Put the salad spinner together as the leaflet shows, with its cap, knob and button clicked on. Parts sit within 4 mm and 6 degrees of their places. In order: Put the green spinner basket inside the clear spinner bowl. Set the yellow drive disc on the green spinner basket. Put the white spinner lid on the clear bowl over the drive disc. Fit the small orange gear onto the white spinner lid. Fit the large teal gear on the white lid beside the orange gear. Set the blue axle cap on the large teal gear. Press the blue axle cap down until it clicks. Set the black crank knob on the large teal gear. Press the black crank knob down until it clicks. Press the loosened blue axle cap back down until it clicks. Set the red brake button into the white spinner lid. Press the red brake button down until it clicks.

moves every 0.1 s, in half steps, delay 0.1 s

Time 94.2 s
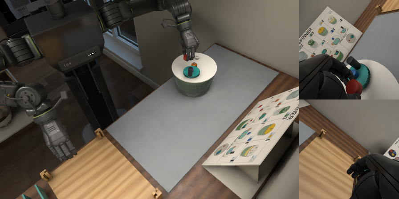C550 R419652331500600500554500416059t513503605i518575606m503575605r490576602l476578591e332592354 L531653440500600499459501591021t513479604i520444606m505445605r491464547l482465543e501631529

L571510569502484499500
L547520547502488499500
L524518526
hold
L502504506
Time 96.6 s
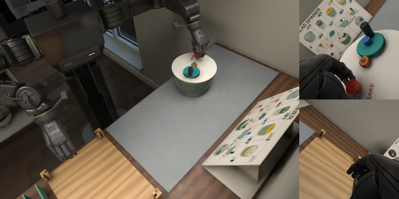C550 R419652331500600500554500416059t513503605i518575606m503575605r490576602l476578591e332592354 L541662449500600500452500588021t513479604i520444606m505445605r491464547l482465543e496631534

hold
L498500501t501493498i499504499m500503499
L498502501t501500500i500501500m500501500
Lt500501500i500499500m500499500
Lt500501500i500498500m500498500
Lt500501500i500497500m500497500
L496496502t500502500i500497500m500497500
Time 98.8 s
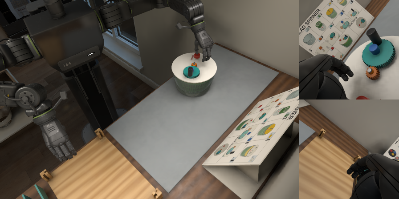C550 R419653331500600500554500416059t513503605i518575606m503575605r490576602l476578591e332592354 L544660443499600502452498588046t512490605i520432606m505432605r492467556l482467550e502628528

Lt500499500
Lt499500500
Lt498501499
hold
hold
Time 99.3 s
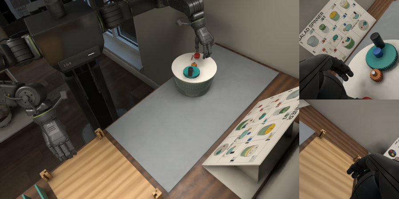C550 R419652331500600500554500416059t513503605i518575606m503575605r490576602l476578591e332592354 L544656443500600500452500588043t513488605i520432606m505432605r492467556l482467550e502628529

L487488510t500503500i500498500m500498500
L474478520t500508500i500492500m500492500
L453462538
L436450554e456506545
L419442570e441496556
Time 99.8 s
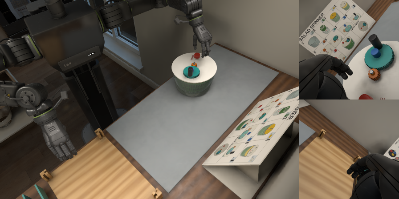C550 R419652331500600500554500416059t513503605i518575606m503575605r490576602l476578591e332592354 L540652446500600500452500588057t513495605i520425606m505426605r492467556l482467550e498629533

L408438579e427482564
L404440581e417470566
L409446576e410458565
L424458561e420456552
L444472546e434462539
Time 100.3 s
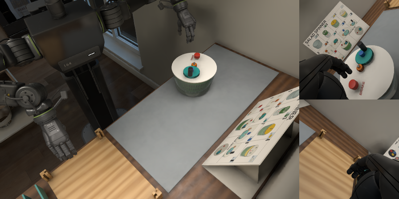C550 R419652332500600500554500416059t513503605i518575606m503575605r490576602l476578591e332592354 L523641461500600499452501588060t513497605i520425606m505425605r492467556l482467550e481624545

L464484528e458474523
hold
hold
hold
hold
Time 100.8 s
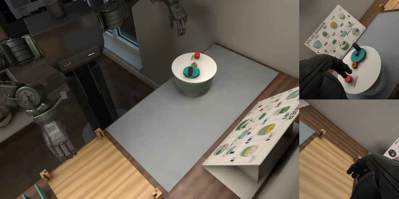C550 R419652331500600500554500416059t513503605i518575606m503575605r490576602l476578591e332592354 L518639466500600500452500588060t513497605i520425606m505425605r492467556l482467550e476621548

hold
hold
hold
hold
hold
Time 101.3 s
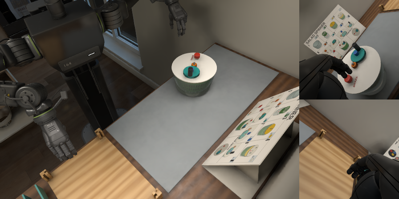C550 R419652331500600500554500416059t513503605i518575606m503575605r490576602l476578591e332592354 L518639466500600500452500588060t513497605i520425606m505425605r492467556l482467550e476621548

hold
hold
hold
hold
hold
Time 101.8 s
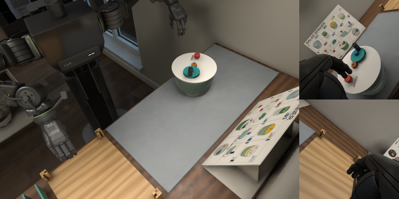C550 R419652331500600500554500416059t513503605i518575606m503575605r490576602l476578591e332592354 L518639466500600500452500588060t513497605i520425606m505425605r492467556l482467550e476621548

done
